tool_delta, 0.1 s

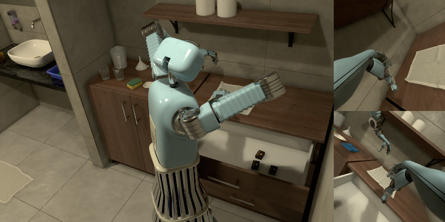R 162 993 1343, 4 98 21, 23 -21 95, 79, tips 16 41 127, 25 137 128, 7 137 127, -12 138 123, -27 141 106. L 156 986 1778, 20 98 6, -94 21 -27, 80, tips 16 -40 128, 25 -137 128, 6 -137 127, -11 -138 122, -28 -141 106. Camera 1314, -7 60 80, 99 11 0

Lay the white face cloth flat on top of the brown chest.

R496495497501499501501t500499500i500500500m500500500r500500500l500500500 L502502497500500500501t500499499i500500500m500500500r500500500
